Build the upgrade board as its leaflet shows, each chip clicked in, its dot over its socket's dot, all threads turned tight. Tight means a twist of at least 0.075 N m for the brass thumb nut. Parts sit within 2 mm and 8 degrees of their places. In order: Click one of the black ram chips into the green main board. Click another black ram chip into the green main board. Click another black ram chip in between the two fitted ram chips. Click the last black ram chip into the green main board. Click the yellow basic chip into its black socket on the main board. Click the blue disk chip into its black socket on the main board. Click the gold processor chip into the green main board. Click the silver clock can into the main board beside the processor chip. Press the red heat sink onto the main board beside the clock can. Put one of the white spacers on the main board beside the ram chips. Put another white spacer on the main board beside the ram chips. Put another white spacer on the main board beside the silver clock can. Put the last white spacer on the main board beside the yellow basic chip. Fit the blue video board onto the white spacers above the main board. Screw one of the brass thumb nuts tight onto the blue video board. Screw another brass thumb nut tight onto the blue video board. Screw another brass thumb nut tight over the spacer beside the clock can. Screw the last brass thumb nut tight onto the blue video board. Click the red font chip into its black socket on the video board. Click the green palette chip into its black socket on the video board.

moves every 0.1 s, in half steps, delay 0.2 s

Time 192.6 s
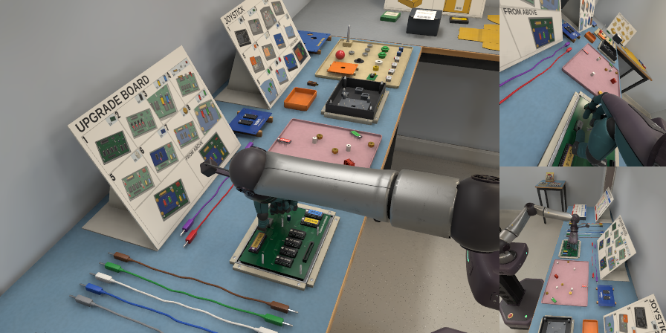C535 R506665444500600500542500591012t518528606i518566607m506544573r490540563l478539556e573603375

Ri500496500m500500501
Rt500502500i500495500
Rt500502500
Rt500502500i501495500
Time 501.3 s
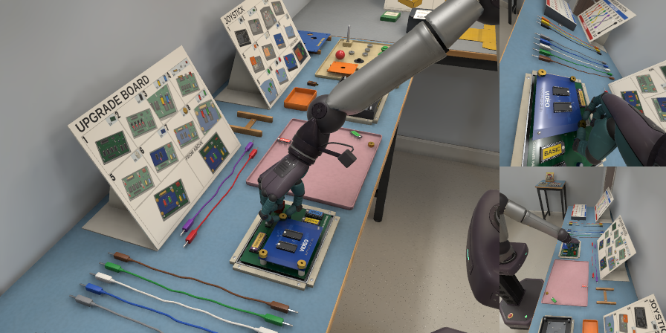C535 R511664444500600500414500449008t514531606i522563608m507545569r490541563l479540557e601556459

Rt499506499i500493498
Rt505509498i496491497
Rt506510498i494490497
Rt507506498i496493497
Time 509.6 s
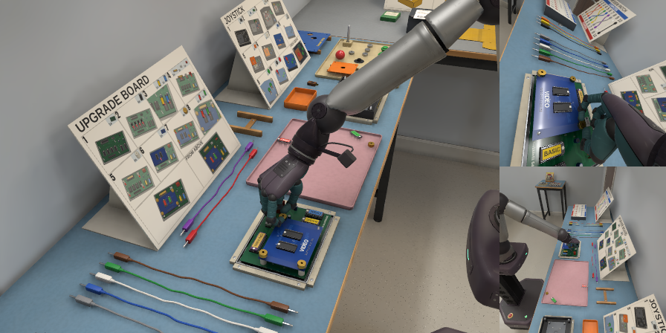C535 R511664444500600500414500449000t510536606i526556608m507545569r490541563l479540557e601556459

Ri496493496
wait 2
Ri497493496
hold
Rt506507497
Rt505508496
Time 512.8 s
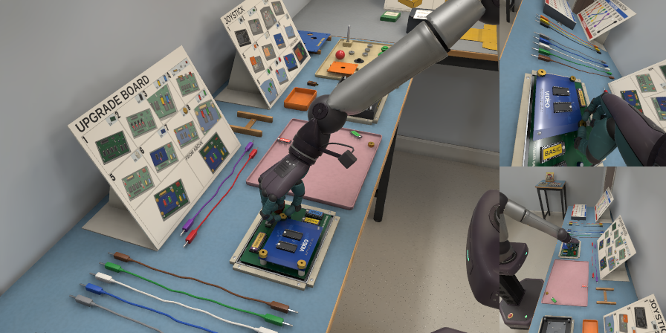C535 R512664444500600501411501454003t517534606i518560608m507544569r491540561l479540555e602555457

R502500502500550500500
R504500502500550500500m500500497r499501498l500501498
R504500502500550502500
R504500504500550502500
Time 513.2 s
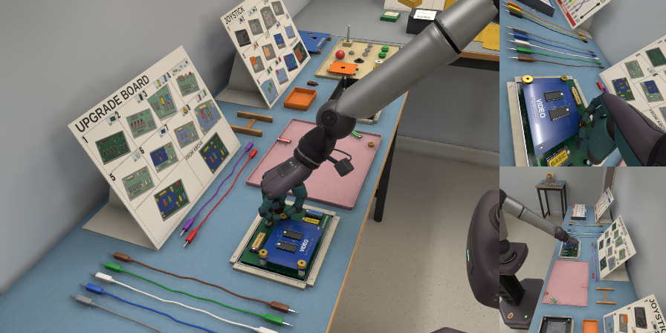C535 R512664443501600500402501482003t514534606i518559608m507544565r490540558l479540553e603553448

R504500504500540502500t508521487m500501498r500501499l500501499
Rt508519489i504482488
Rt505509496i502491495m500501500
Rt501499500i499500500m500499501r500499501l500499501
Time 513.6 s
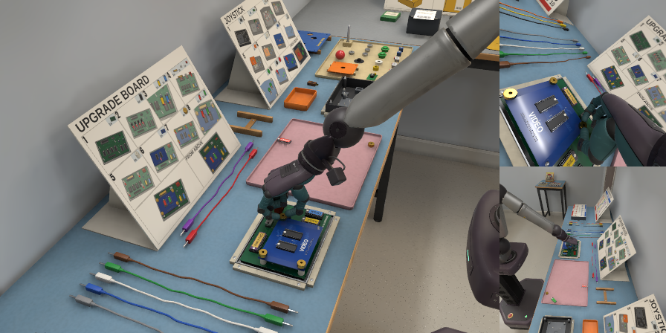C535 R512664443500600500400500501003t512534606i519559608m507545563r490541557l478541552e603551438

Rt501497500i499502500
Rt501495500i499505500
Rt502493500i499508499m500499504r500500502l500500502
Rt503496500m500500506r500500504l501499504
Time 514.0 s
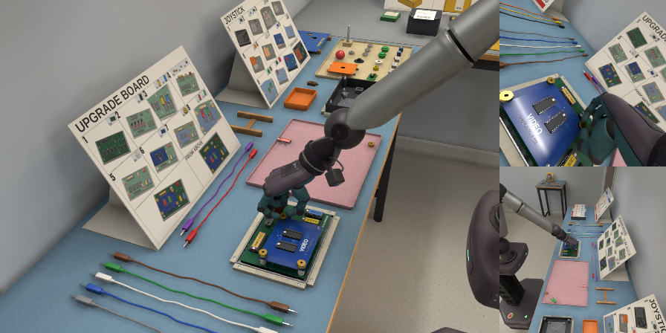C535 R512664444500600500400500502008t513531606i518562608m507544564r490540558l478540553e603551437

Rt503498501i499503500m500499507r500499504l501499503
Rt503500500m499500506r500498503l500500502
Ri500499500r500500502l500500502
Rm500501503r500500502
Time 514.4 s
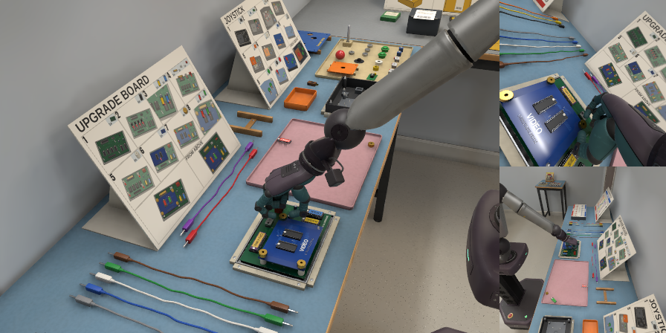C535 R512664444500600500400500502013t516527607i517567608m507543571r490539562l479539556e603551437

hold
Rr500500502l500500502
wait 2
Rr500501501l501500501
hold
R502496502
hold
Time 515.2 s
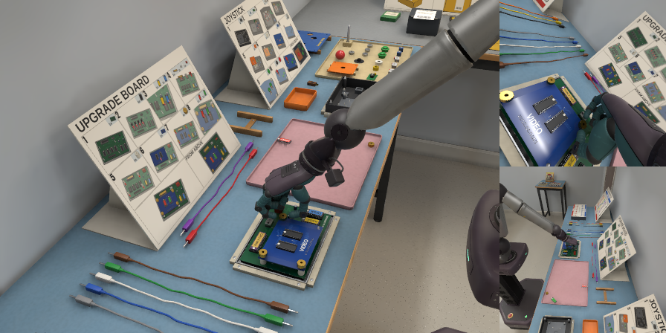C535 R512664444500600500400500502013t517527606i517567608m507544574r490540566l479539560e603551437

hold
hold
R504498500500486500500
R504498500500472500500
R502498500500460500500
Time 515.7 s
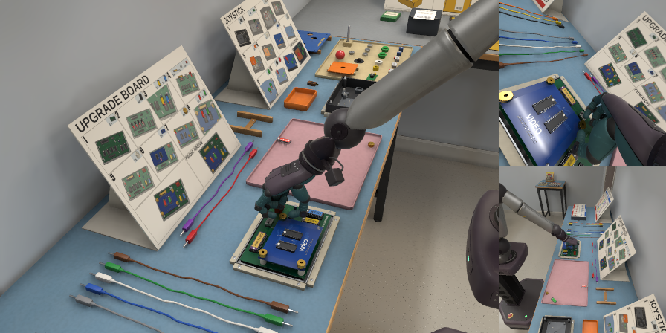C535 R512664444500600500400500499013t517527606i517567608m507544574r490540566l479539560e603551438

R502498500500456500500
R500498500500454500500
R500498500500454500500
R500498500498454500500
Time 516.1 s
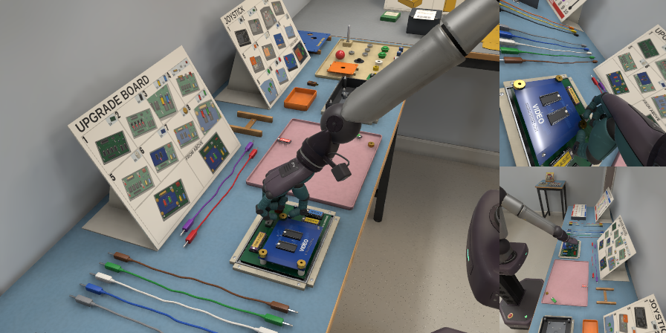C535 R512664444500600501403501475013t517527606i517567608m507544574r490540566l479539560e603553449

R500496502498454500500
R502498502498456500500
R502498500498456500500
R502500500500456500500
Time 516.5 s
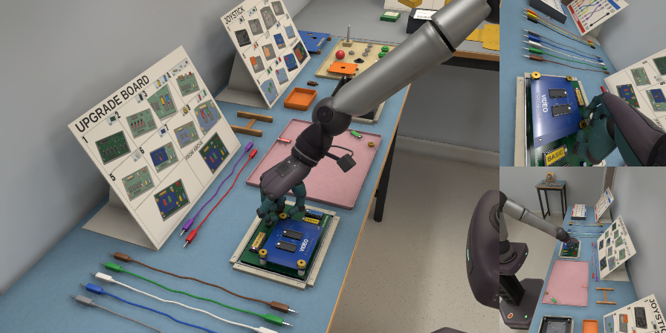C535 R512664444501600501413501451013t517527606i517566608m507544574r490540566l479539560e602556457

R500498500500456500500
R502498502500468500500
hold
hold
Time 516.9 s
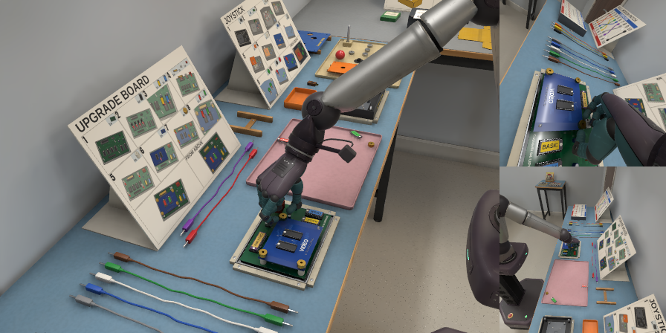C535 R511664444501600501425501434013t517527606i517566608m507544574r490540566l479539560e600559463

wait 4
R500500498
hold
hold
hold
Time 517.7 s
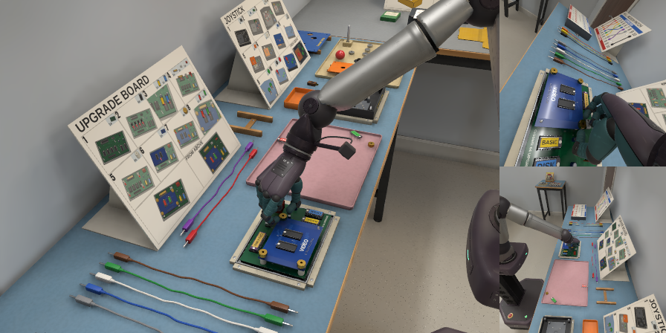C535 R511664444501600501426501432013t517527606i517566608m507544574r490540566l479539560e600559464

hold
Rt501505500i501495500
hold
hold
Rt500502500i500495500
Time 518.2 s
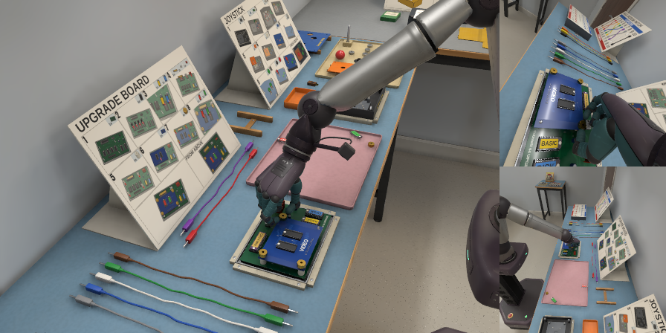C535 R511664444501600501426501433007t518531606i518562608m507544574r490540566l479539560e600559464

Rt499497500i500495500
Ri500495500
Rt500500499i500499499
Rt501505498i501496497m500500498r500500498l500500498
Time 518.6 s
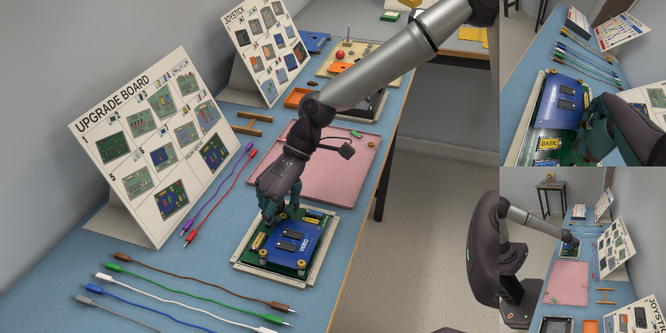C535 R511664443501600501426501432007t517530606i518559608m507544574r490540566l479539560e600559464

Rt501509497i501494496m500500497r500500497
Rl501500497
Ri501493497m500500497r500500497
Rm500500497r500500497l501500498
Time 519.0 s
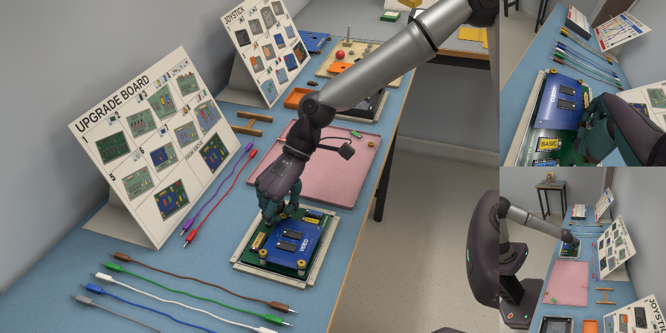C535 R511664443501600501426501432004t517533605i518559608m507544572r490540563l479539558e599559464

Rt501505498m500500497l500500498
Rm500500497r500500497l500500498
hold
Rt501505498i502492496m500500497r500500497l500500498
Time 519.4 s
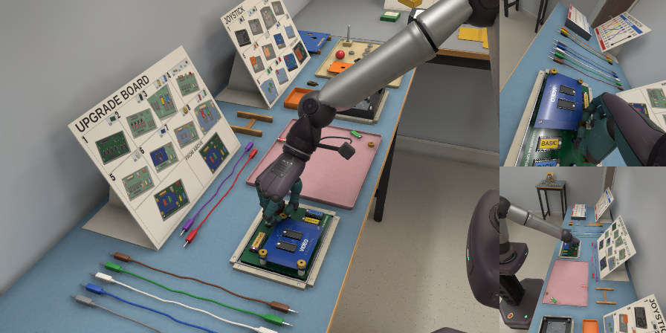C535 R511664443501600501426501432003t517533606i518559608m507544567r491540560l479540554e600559464

Rt501506497i502491495m500500497l500501498
Rt501507496i502490494m500500497r499501498l500501498
Rl500501498
Rm500501498
Rr500501499l500501499
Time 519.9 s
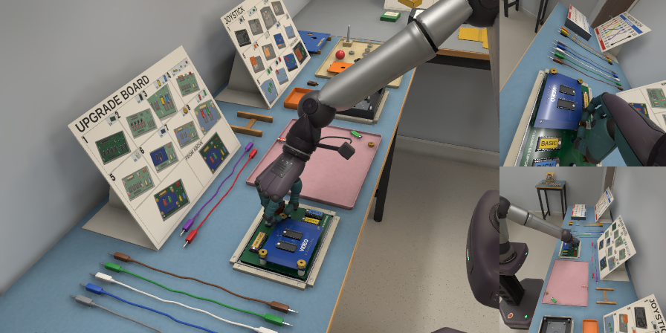C535 R511664444501600501426501432004t517533606i518559608m507545563r490541557l478541551e600559464

hold
hold
Rt501507497r500502499
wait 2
Rt501506497i501496497m500500501r500499501l500500501
Rt500498500i500504500m500500502r500498502l500499502
Rt499498500i501505500m500500503r500498503
Rt496498500i504503500m500500503r500499503l501499502
Rt492500500i508500500l501500502
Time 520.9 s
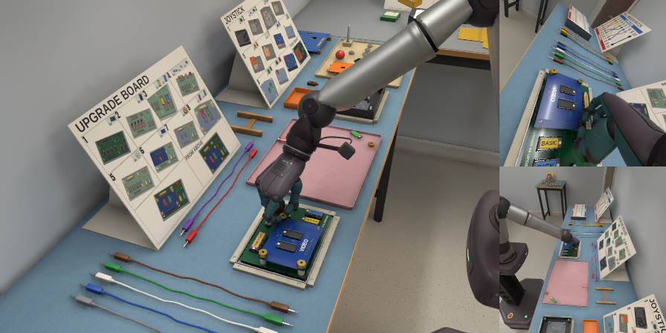C535 R511664444501600501426501432005t517533605i518561608m507545564r490541557l478541552e600559464

Rt490502500i510497500m500500502r500500502
Ri507496500
Rt499506499i501493499m500500502r500500501l500500501
Rt505510498i495490497r500500501
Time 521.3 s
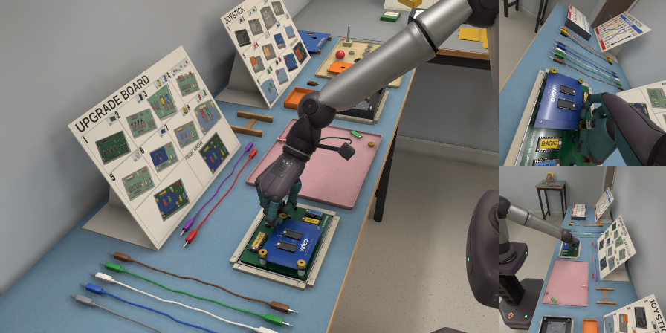C535 R511664443501600501426501432005t508533606i529561608m507545567r490541560l479541555e599559464

Rt508512496i493488495
Rt508508497r500500501
Rt509508496i495491495l500500501
hold
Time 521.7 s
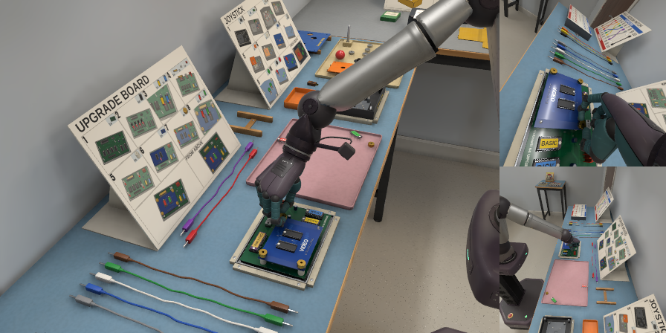C535 R511664444501600501426501432000t508537606i526557608m507545568r490541561l478541555e600559464

Rt509508495m500500501r500500501
Rt510509495i496491494
Rl501500500
Rt511509494
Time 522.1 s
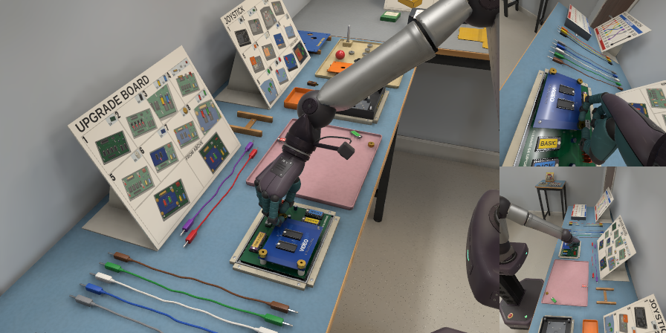C535 R511664444501600501426501432000t510536606i524557609m507545569r490541562l478541556e600559464

Ri498491494
Rt511510494
Rt508498500i498502500
Rt507496500i499505500
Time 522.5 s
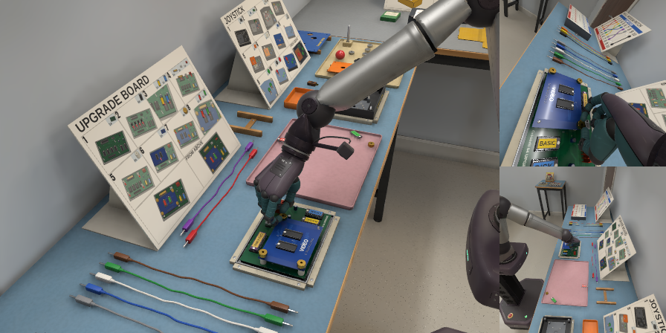C535 R511664444500600501426501432001t511535606i520558609m507545569r490541563l479541556e599559464

Ri499506500
Rt500497500i502504500
Rt493500500i506501500
Rt489501500i510497500
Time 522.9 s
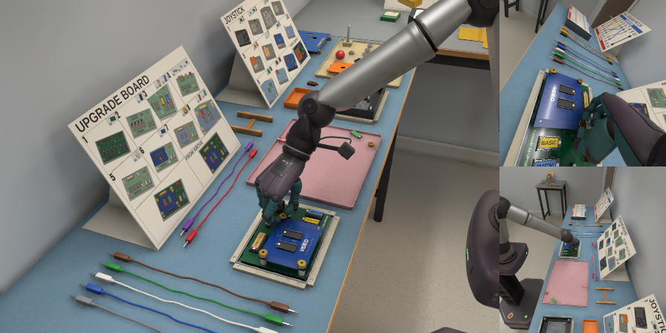C535 R512664443501600501426501432008t518531606i518564608m507545569r490541563l479541556e600559464

Rt489503500i509496500
Rt495504500i504494499
Rt503508498i498491497
Rt508511496i494488495
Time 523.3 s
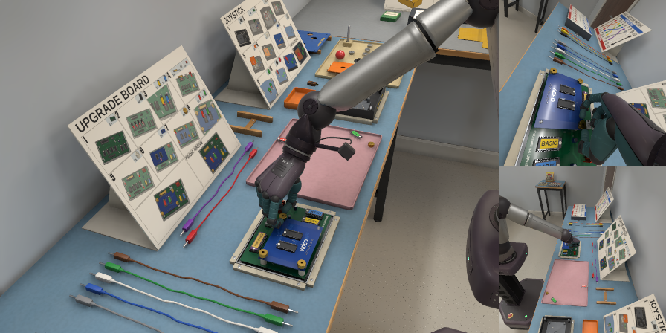C535 R511664443501600501426501432005t507533606i528561608m507545569r490541563l479541556e600559464

Rt509509497
Ri494491496
Ri494491495
Rt509508495i495491494
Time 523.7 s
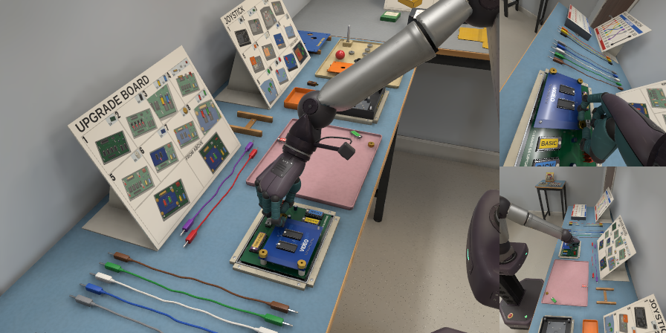C535 R511664444501600501426501432000t509537606i527557608m507545569r490541563l479541556e600559464

Rt510508495i497491494
Rt510509494i497491494
Rt510509494i496491494
Rt511509494
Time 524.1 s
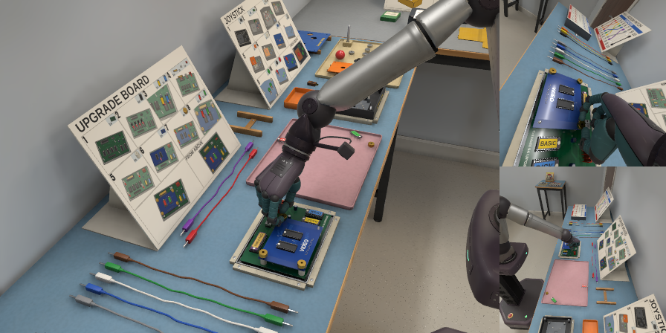C535 R511664444501600501426501432000t510536606i524557609m507545569r490541563l479541556e599559464

hold
Rt507498500i499501500
Rt507497500i500504500
Rt506495500i499506500
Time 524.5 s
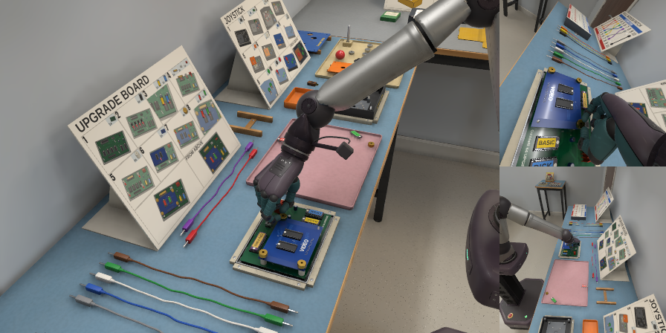C535 R510664444500600501426501433001t513536606i518558608m507545569r490541563l479541556e599559464

Rt502497500i501504500
Rt495499500i504502500
Rt491501500i509499500
Rt489502500i510496500
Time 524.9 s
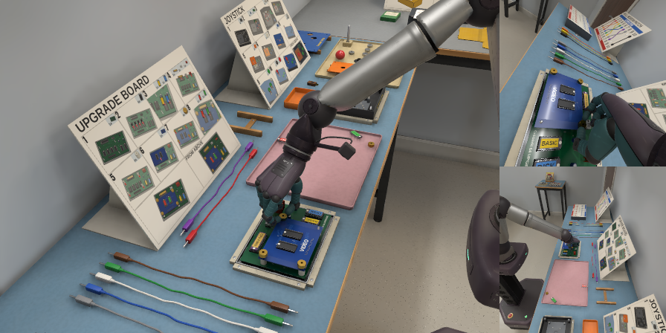C535 R511664443501600501426501432008t517531606i519563609m507545569r490541563l479541556e600559464

Rt493503499i507495499
Rt499506499i500492498
Rt506511497i495489496
Rt508512497i493488495
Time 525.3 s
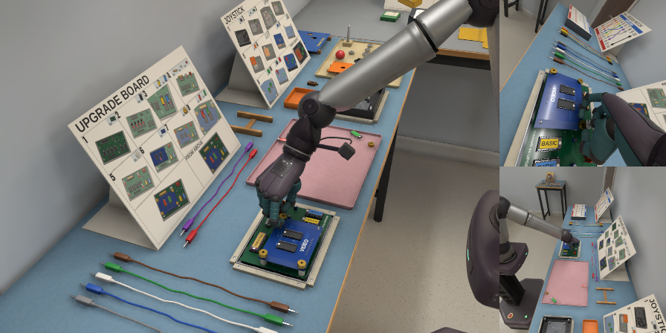C535 R511664443501600501426501432004t507534605i529559608m507545569r490541563l479541556e600559464

Rt508508497i494491495
hold
Rt509508495i495491494
Rt510508495i497491494
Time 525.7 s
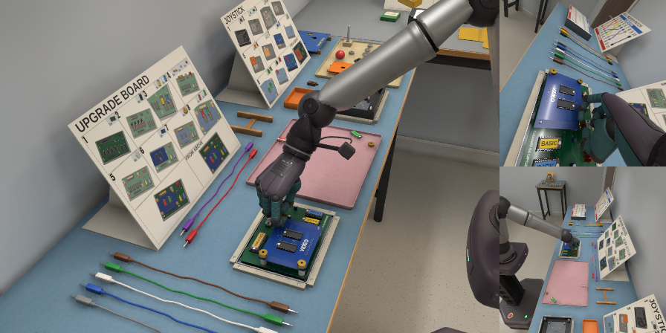C535 R511664443501600501426501432000t508537606i525557609m507545569r490541563l479541556e600559464

Rt510509495i497491494
hold
Rt511509494
hold
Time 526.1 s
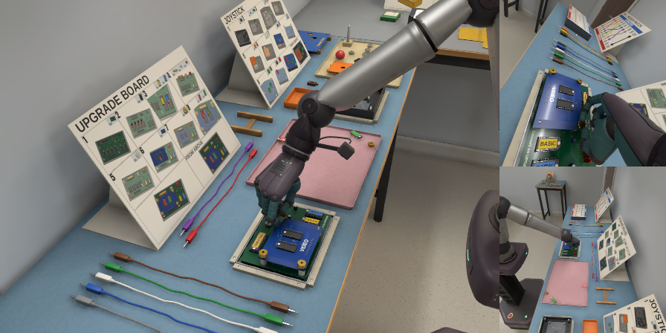C535 R511664444500600501426501432001t510536606i522558609m507545569r490541563l479541556e599559464

Rt510510494
Rt507498500i498503500
Rt507496500i498506500
Rt506496500
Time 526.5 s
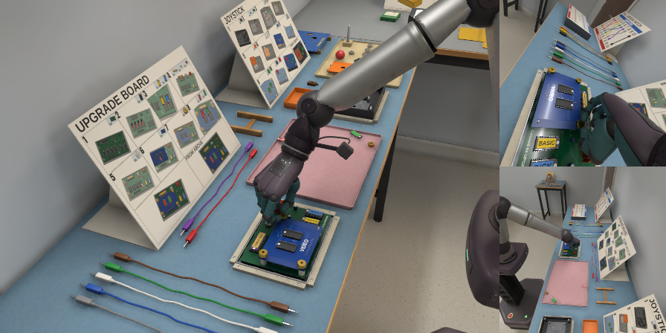C535 R510664444500600501426501433001t512535606i520558608m507545569r490541563l479541556e599559464

Rt499497500i503503500
Rt492500500i507499500
Rt489502500i510497500
Rt491503500i508495499
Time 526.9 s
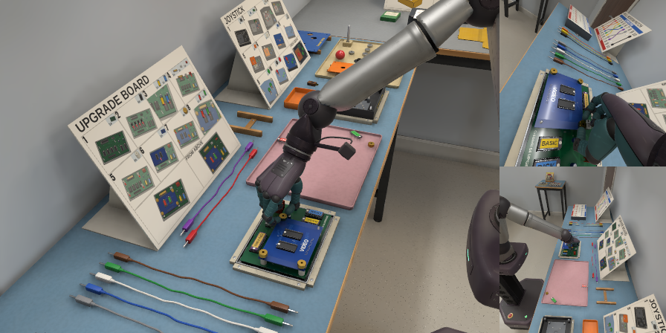C535 R511664443501600501426501432008t515531606i521563609m507545569r490541563l479541556e600559464

Rt497505499i502494498
Rt504509498i496491497
Rt508512496i494489495
Rt508508497i495491496
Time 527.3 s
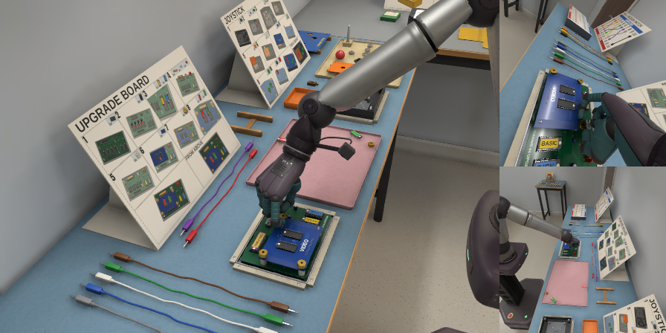C535 R511664443501600501426501432000t508536605i527557607m507545569r490541563l479541556e600559464

Rt508508497
Rt508507496
hold
Rt509508496
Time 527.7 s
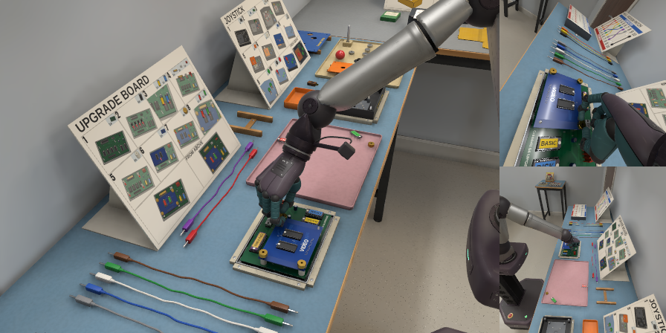C535 R511664444501600501426501433000t509537606i526557608m507545569r490541563l479541556e600559464

hold
Rt509508495i495491494
hold
hold
Rt503498500i500501500
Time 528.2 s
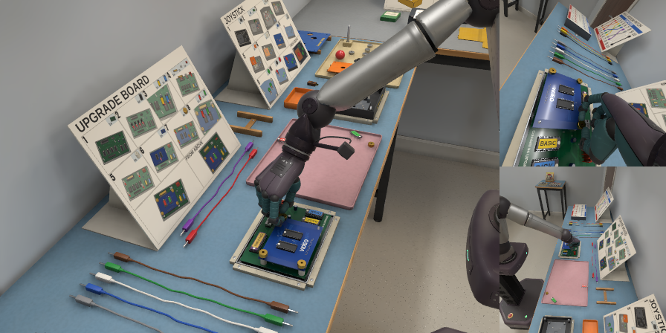C535 R511664444501600501426501432000t510536606i523558608m507545569r490541563l479541556e599559464

Rt503497500i503504500
Rt502496500i503505500
Rt500497500i503504500
Rt497499500i504501500
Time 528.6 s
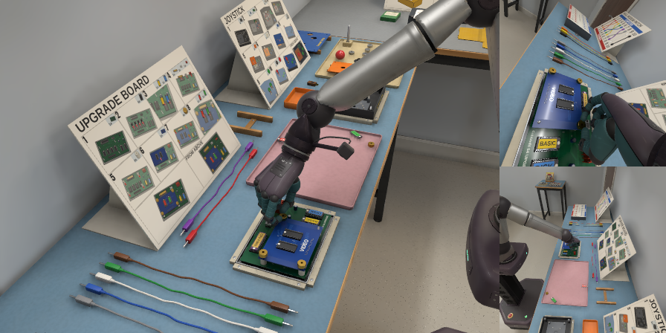C535 R511664444501600501426501432004t512534606i522560608m507545569r490541563l479541556e600559464

Rt495501500i505498500
Rt495502500i505497500
Rt497503499i501496499
Rt503507499i497492498
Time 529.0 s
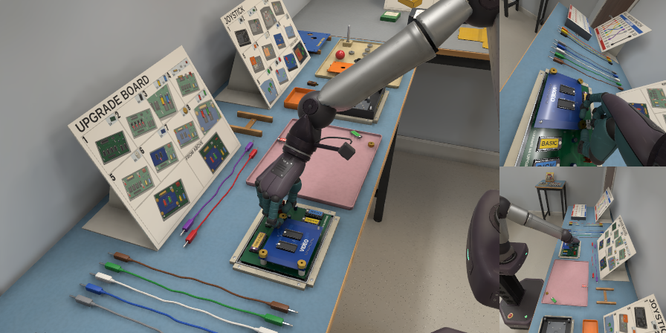C535 R511664443501600501426501432005t508533606i528561608m507545569r490541563l479541556e600559464

Rt507511497i494489496
Rt508512496i494489495
Rt508508497i495491495
hold
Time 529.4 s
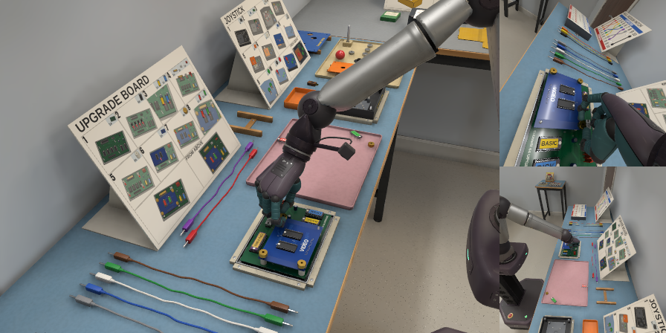C535 R511664443501600501426501433000t508537606i527556608m507545569r490541563l479541556e600559464

hold
Rt508508496
Ri494491494
hold
Rt508508496
Ri497491495
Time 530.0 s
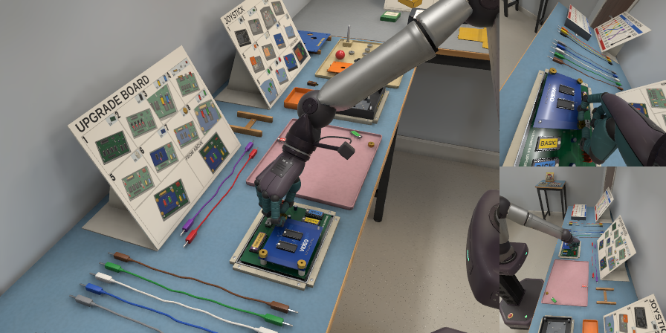C535 R511664444501600501426501432000t509537606i526557609m507545569r490541563l479541556e600559464

hold
Rt501498499i502502499
Rt500497499i503504499
Rt499496500
Rt498498500i502502500
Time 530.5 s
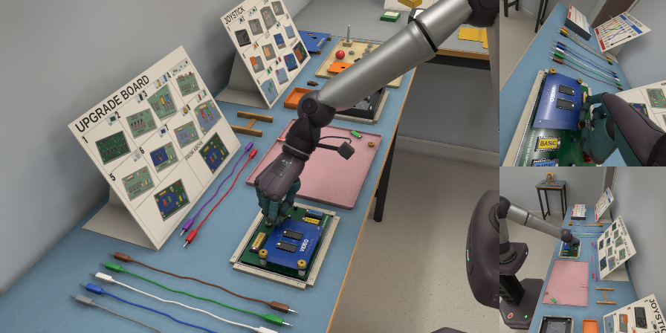C535 R511664444501600501426501432002t510535605i525559608m507545569r490541563l479541556e599559464

Rt497499500i502500500
Rt497501500i502499500
Ri501498500
Rt502505499i498495499
